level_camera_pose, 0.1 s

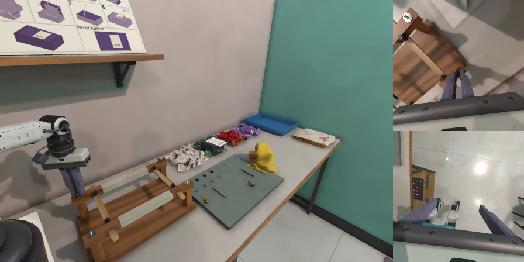R 355 202 27, 0 100 0, 66 0 -75, 128. L -429 469 510, 1 100 0, -99 1 -13, 13. Base. Head 49 24. Camera 618, 0 41 91, 100 0 0
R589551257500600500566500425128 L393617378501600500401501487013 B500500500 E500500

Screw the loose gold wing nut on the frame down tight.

L393617377500600501401501488000
